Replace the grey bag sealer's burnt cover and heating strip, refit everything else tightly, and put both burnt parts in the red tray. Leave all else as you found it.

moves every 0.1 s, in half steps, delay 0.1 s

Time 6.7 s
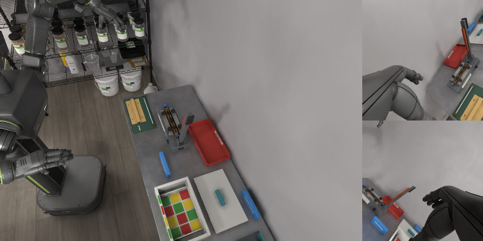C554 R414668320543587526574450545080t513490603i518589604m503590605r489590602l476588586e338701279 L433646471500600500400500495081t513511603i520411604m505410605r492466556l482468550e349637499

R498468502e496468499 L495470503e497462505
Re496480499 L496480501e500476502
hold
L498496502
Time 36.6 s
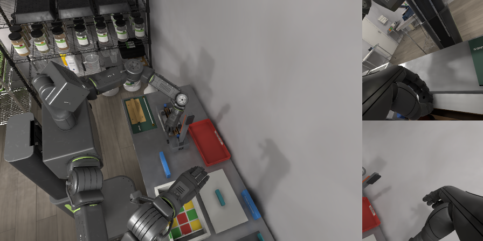C554 R517662304533587537558450565080t513490603i518589604m503590605r489590602l476588586e456695242 L502764421500600500553500585017t512475604i520446605m506446605r492466552l483467547e452697464

L495498503498364499500r500500498l500500498
L495498503498356499500e427444559
L496498502498356499500
L497498500498370499500r500499498l500499499e483384496
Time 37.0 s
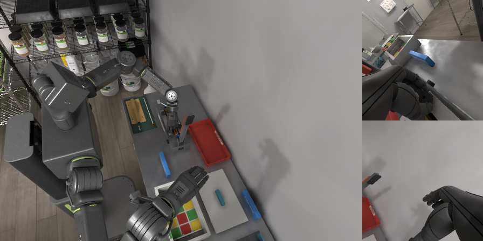C554 R516662304533587537558450565080t513490603i518589604m503590605r489590602l476588586e456695242 L502764421500600501488499599017t512475604i520446606m506445605r492467550l482467545e441691474

L496498499497404497500
L496498502496438499500
L496498502498458499500e522432458
L496498502500466500500e512460473
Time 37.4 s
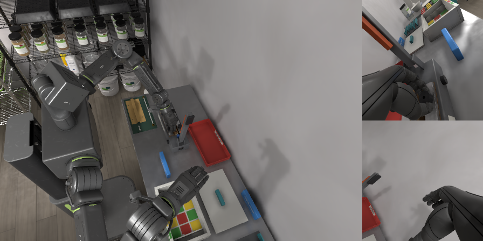C554 R516662304533587537558450565080t513490603i518589604m503590605r489590602l476588586e456695242 L502764421500600501432499573017t512475604i520446606m506446605r492466548l482466544e439674472

L494498500500468500500e501486493
L494500500497470500500t504479492r500499499l500499499
L496500502498468499500
L496498502498468499500
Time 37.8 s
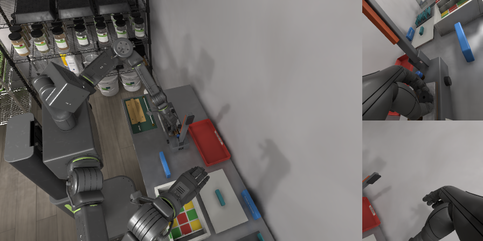C554 R517662303533587537558450565080t513490603i518589604m503590605r489590602l476588586e456695242 L502764421499600500420499559017t512475604i520446606m506446605r492466548l482466543e440670470

L496500502500462500500
L496500499502430501500e483582530
L497500500502394501500
L497498500501364498500e528576492
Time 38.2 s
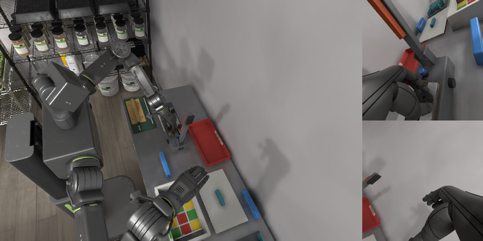C554 R516662304533587537558450565080t513490603i518589604m503590605r489590602l476588586e456695242 L502764421499600500408499540017t512475604i520446606m506445605r492465547l482465543e436680476

L499498502500354497500t506479492m499512495r500499499e562540458
L497498500500352497500e592486423
L498498499501360498500t504484495i499510497m499508497r500499500e605444392
L497498500503400500500t501494499i500503499m500503499r500500501e580440408
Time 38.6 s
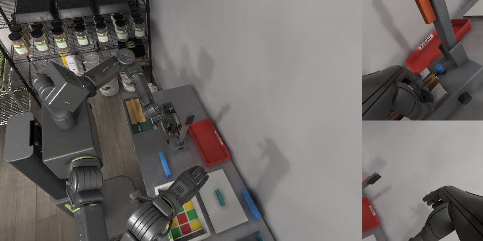C554 R516662304533587537558450565080t513490603i518589604m503590605r489590602l476588586e456695242 L502764421499600499407499463017t513475604i520446606m506446605r492464547l482465543e443689472

Lt499500500i500499500m500499500r500501501e547454435
Lt500501500i500498500m501498500r500501500
L496500502502502501500t501501500i499498500m500498500e506478487
L497498503500544500500t501502500i499498500m500498500
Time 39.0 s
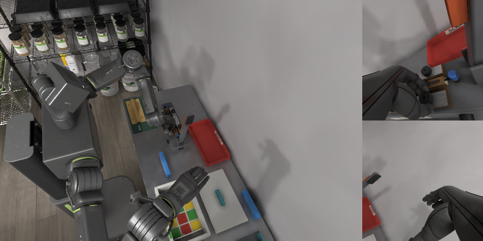C554 R517662303533587537558450565080t513490603i518589604m503590605r489590602l476588586e456695242 L502764421500600500431500427020t511477605i520444606m506444605r492465548l482465543e453680460

L496500502500590500500t501505500i500494500m500495500r500500501l500500501e451498555
L496500502500628500500t501506500i500495500m500496500e417530592
L495500503500642500500t500504500r500501505l501502504e403540599
L495498506500646500500r500501504l500501503e410536581
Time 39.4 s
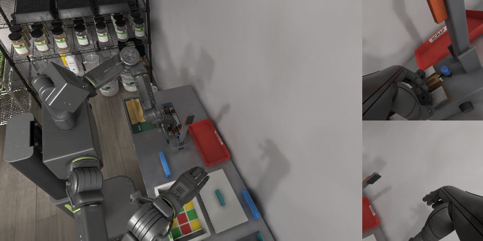C554 R517662303533587537558450564080t513490603i518589604m503590605r489590602l476588586e456695242 L502764420499600500409499459029t513481605i519440606m506440605r492465548l481465543e447680467

L495498506498644499500i501499500l501501505e437500546
L497498503497620497500r500500502e475468511
L500498500497592497500i500501500m499499501
L503496500498568496500r500500502e522446471
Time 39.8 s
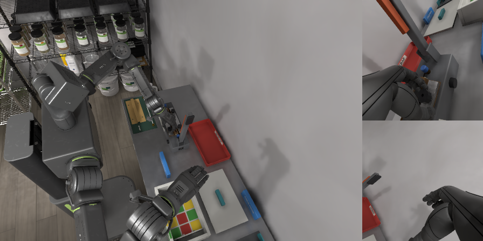C554 R516662304533587537558450565080t513490603i518589604m503590605r489590602l476588586e456695242 L501764421498600501408498539032t512483605i520438606m506439605r492466552l482467548e436681476

L504496501500558497500l500500501
L503496503500560497500r500500502e481572529
L499498502500582500500
L495500506499608502500
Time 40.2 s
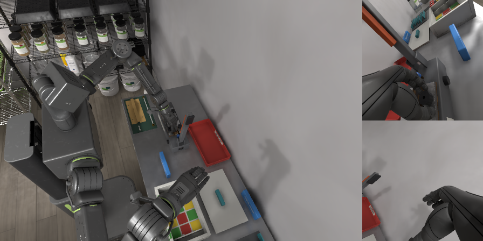C554 R517662303533587537558450564080t513490603i518589604m503590605r489590602l476588586e456695242 L502764421500600501429499570032t512483605i520439606m505439606r492466554l482467550e437678475

L495498506497630500500
L497498500496642499500
L500498497496646499500e580542434
L498498496497646500500t500498500i500503500m501503500e599498411
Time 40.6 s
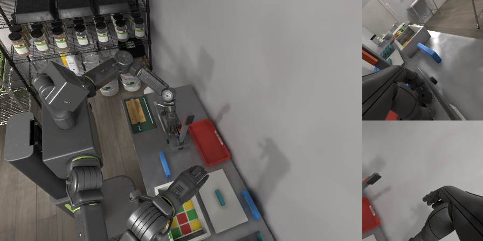C554 R516662304533587537558450565080t513490603i518589604m503590605r489590602l476588586e456695242 L502764422500600501488499599032t512483605i520439606m505439606r492466555l482467550e439697475

L498496499500610500500t500492500i500507500m501506500
L498496499t500489500m500506500
L497498503503522500500t500495500i500507500m500506500
Lt500499499i500503499m500502499
